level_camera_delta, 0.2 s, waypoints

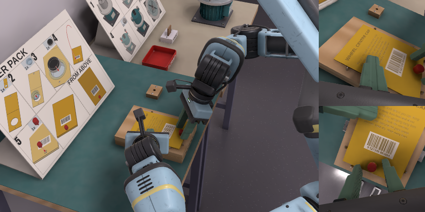R 66 861 824, -33 94 -10, -24 1 97, 36. L -26 866 815, 5 53 85, 100 -1 -6, 0. Base. Camera 920, 0 68 73, 100 0 0

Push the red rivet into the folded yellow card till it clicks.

R500500500500500500503 L500501500499500500500 B500500500
